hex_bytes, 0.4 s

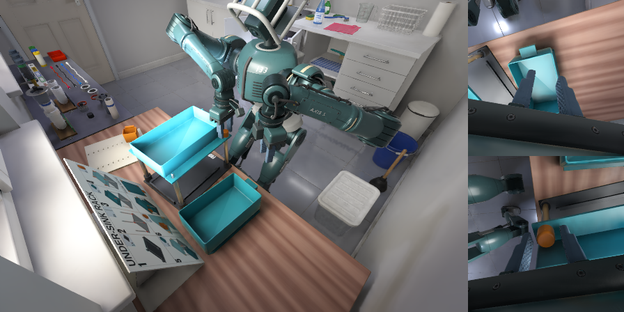R -34 534 657, 0 100 0, -61 0 -79, 42. L 98 464 466, 1 100 0, 27 0 -96, 33. Base. Camera 742, 0 71 70, 100 0 0

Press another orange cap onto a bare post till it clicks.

7F080F60E80580281A9DF800800800800800800B3A800800800
